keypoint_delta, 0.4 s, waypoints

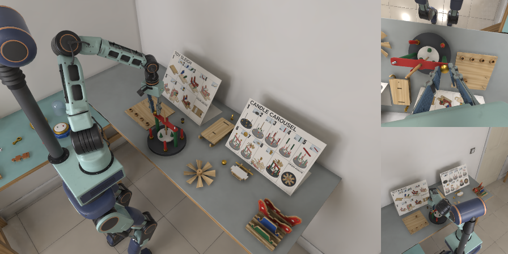R -180 958 1027, -1 100 0, -92 -1 40, 25. Base. Camera 1148, 0 73 69, 100 0 0

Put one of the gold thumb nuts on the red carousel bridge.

R499501501512500495492500505
